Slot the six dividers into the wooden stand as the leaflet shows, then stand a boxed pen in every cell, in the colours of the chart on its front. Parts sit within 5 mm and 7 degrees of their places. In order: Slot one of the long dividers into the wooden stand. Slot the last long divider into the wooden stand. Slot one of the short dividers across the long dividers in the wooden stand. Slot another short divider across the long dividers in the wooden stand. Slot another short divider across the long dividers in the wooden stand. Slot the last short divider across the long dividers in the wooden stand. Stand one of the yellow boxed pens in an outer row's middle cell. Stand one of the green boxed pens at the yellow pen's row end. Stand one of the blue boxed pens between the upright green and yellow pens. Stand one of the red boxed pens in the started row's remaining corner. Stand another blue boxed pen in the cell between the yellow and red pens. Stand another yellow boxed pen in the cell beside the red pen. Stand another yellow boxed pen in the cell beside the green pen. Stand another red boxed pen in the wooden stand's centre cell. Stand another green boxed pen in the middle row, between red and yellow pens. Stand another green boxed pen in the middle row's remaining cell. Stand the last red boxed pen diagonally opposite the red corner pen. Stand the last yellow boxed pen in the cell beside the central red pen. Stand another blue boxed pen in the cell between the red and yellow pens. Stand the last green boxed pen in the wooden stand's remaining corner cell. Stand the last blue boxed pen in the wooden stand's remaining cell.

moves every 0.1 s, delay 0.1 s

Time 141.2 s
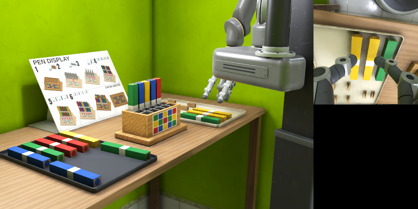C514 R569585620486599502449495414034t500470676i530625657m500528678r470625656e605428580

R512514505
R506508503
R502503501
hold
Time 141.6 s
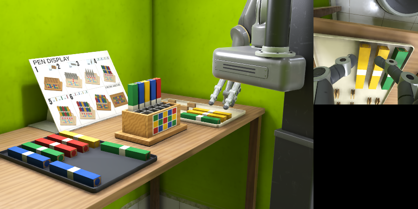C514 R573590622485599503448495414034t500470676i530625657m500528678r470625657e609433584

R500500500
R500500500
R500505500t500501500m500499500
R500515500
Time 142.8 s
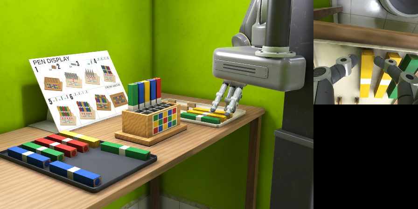C514 R576598626486599503448495414032t500472676i530625657m500527678r470625657e610440589

R498508498
R499506499
hold
hold
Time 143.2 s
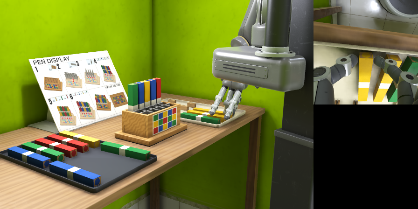C514 R575601625486599503448495414032t500472676i530625657m500527678r470625657e608441591

hold
Rt500505500m500494500
hold
R500500500t500501499m500498499
Rt500504499i500497502m500494498r500496503
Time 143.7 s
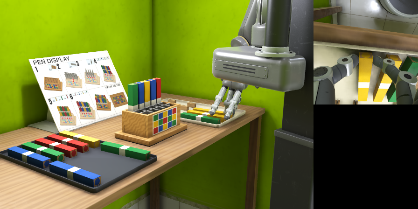C514 R575601625486599503448495414026t500474676i530625657m500523679r470625657e608441591

R499491501i500494505r500493506
R496473503i500493506r500493506
R493459504t500504499i500492506r500492506
R489454506i500492506m500494498r500492506
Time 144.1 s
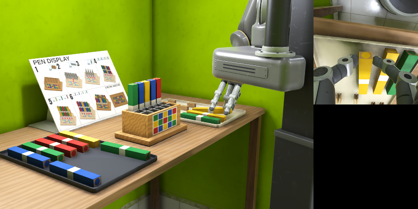C514 R574593626486599504448496414024t500475676i530619662m500522678r470618662e609438588

R483455510i500493505r500492505
R476458515i500493504r500492505
R470463518
R466467521i500495503
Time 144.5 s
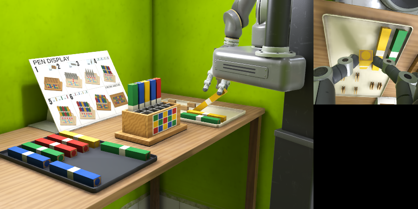C514 R565573631486599504448496415024t500475676i530609669m500522678r470608669e608427578

R466468513
R469465499499501499500
R471465484
R469471474499502499500
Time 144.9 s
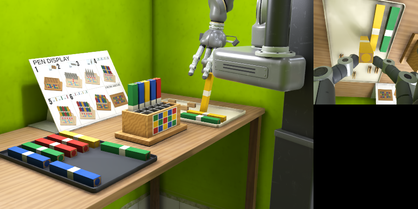C514 R551558634487599503448496415024t500475676i530605671m500522678r470606670e601422574

R468477468499502499500
R468479467499502499500
R467479467499502498500
R467479467498502498500
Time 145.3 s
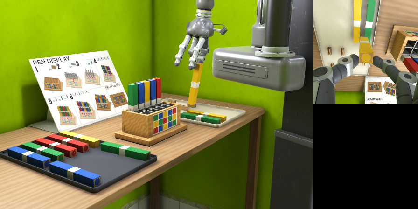C514 R537548620489599503445496417024t500475676i530605671m500522678r470606670e593413563

R466480467498501499500
R467481466498502499500
R468484465
R469489465499501499500
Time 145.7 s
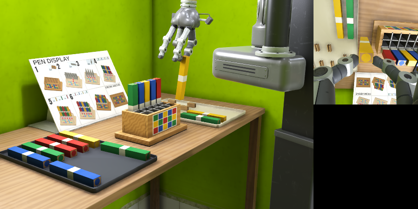C514 R524540607491600501442496418024t500475676i530605671m500522678r470606670e585408552

R474494468
R479498474
R485499481
R490500488
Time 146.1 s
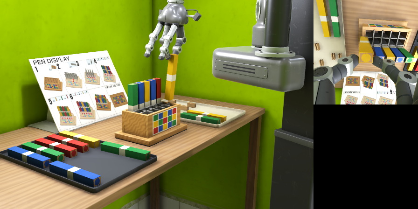C514 R512536591493600501442496419024t500475676i530605671m500522678r470606670e580406546

R495501493
R497501496
hold
hold
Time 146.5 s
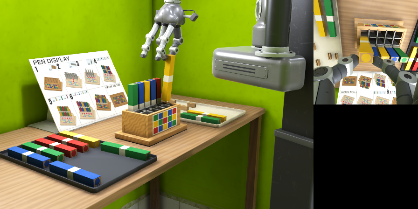C514 R509537588492600501442496419024t500475676i530605671m500522678r470606670e579406545

hold
hold
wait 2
R497501502
R494502504
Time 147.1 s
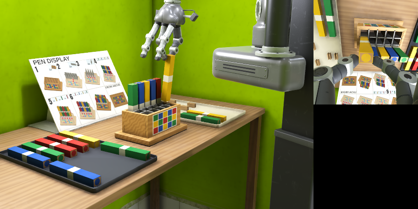C514 R509537589492600500442496419024t500475676i530605671m500522678r470606670e579406545

R493503504
R494503503
R496502502
R499503501
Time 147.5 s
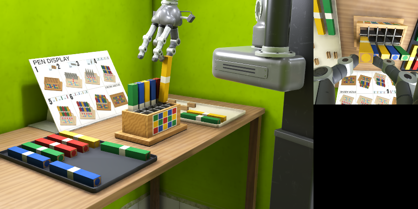C514 R507538590492600500442496419024t500475676i530605671m500522678r470606670e578407549

R504506497
R507508494
R504507497
R498505502
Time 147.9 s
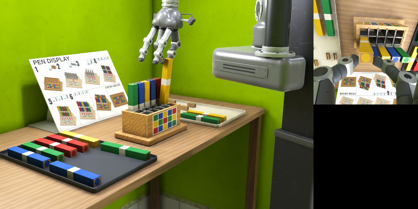C514 R508540589492600500442496419024t500475676i530605671m500522678r470606670e577407549

R497503503
hold
Rm500495499r500499501
hold
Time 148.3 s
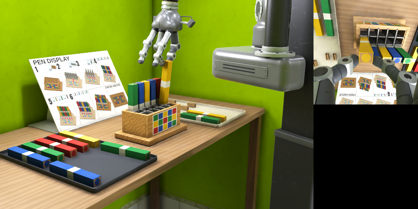C514 R507542590492600500442496419024t500475676i530605671m500522678r470606670e577408551

R499502501500500501500
R498510502503500505500
R496518504507500510500
R496522504509500512500
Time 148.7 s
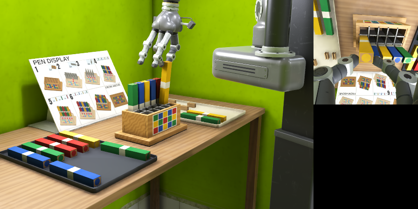C514 R507543590491600501442495419024t500475676i530605671m500523678r470606671e577408552

R496524503510500513500
R497524502509500512500
R499521500507499510500
R500517499504499506500
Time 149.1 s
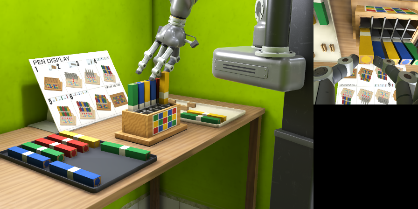C514 R504554592472595515442496419024t500475676i530605671m500523678r470606671e575409552

R500512499
R500506500
hold
hold
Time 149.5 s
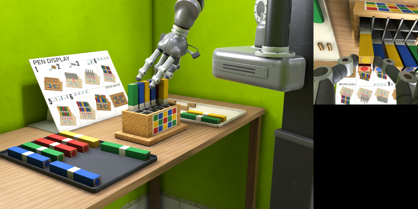C514 R504560592467593518443496418024t500475676i530605671m500523678r470605671e569410553

hold
Rt500503499m500496499
Rt500501500m500499500
Rt500499500m500501500
Rt500498500m500502500
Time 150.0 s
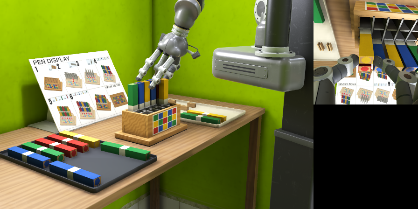C514 R504560592467593518443496418025t500475676i530605671m500523678r470605671e569410553

Rt500496500m500503500
Rt500496500m500503500
Ri500505497m500503500r500505497
Rt500499500i500512492r500512492
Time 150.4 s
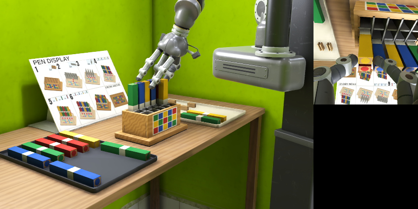C514 R504560592467593518443496418032t500471676i530605671m500526679r470606671e569410553

R500498500i500515490r500514490
R500488500i500512491r500512491
R502478501i500508494r500508494
R511480503499500499500r500505496e524493491
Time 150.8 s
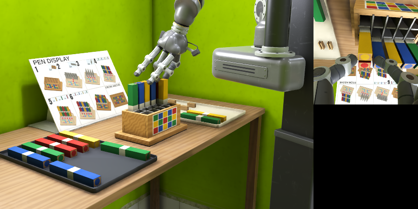C514 R504557592467593518443496418034t500470676i530620661m500528679r470620661e572409552

R519487506498499498500i500502498e521496494
R523496508498499497500i500502498
R533510512497499497500
R540523513497499496500
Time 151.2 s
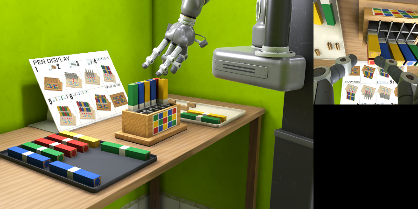C514 R513552595470594516444496417034t500470676i530622659m500528679r470624657e581407549

R543528515497499496500
R542528514497499496500
R543528514498499495500i500503497
R544528514498499495500
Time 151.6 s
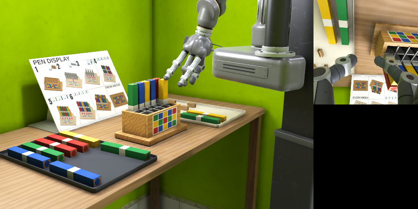C514 R532564601475596511445495417034t500470676i530622659m500528679r470624657e589412560

R543528514497499495500
R543527514497499495500
R543527514498499495500
R540527513498499496500i500504496
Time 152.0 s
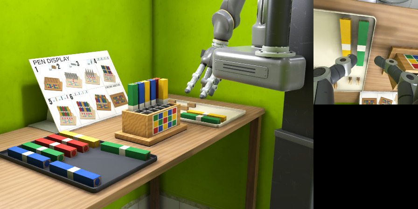C514 R552577608482598506447495415034t500470676i530622659m500528679r470624657e596419571

R533526511498499497500
R524523508499500497500
R515518505
R507512503
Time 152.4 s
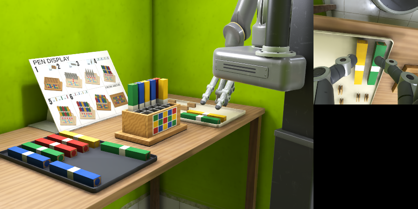C514 R565588612485599503448495415034t500470676i530622659m500528679r470624657e602428580

R503505501
hold
hold
hold
